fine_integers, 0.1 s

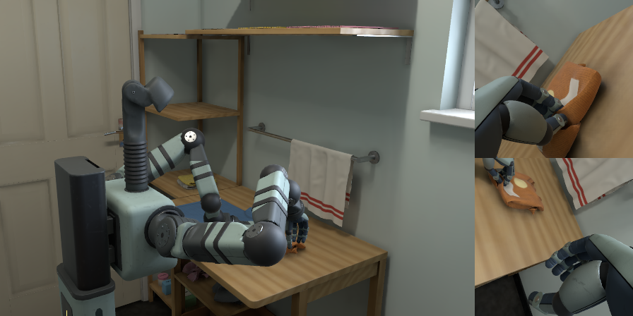R 396 -285 169, -1 -1 -100, 89 46 -1, 34, tips 13 16 104, 18 62 105, 3 63 105, -10 63 102. L 489 -13 28, 41 -9 -91, -88 20 -42, 0, tips 15 -41 101, 19 -51 106, 5 -47 105, -11 -42 102. Base. Camera -437 -1176 726, 56 79 -25, 82 -58 1
39648,-28458,16924,-16247,-26883,180,3405,1254,1588,10442,1759,6228,10511,324,6277,10536,-1038,6305,10232,48899,-1320,2784,-17627,22114,-4792,0,1479,-4094,10060,1915,-5094,10610,456,-4693,10476,-1096,-4214,10217,0,0,0

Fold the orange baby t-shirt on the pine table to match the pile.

39654,-28438,16930,-16247,-26883,182,3419,1217,1604,10442,1754,6306,10505,327,6283,10533,-1036,6310,10228,48780,-1272,2750,-17762,22375,-4464,0,1579,-5394,9310,1665,-3344,9910,356,-4143,10226,-1096,-4514,10217,3,4,-1
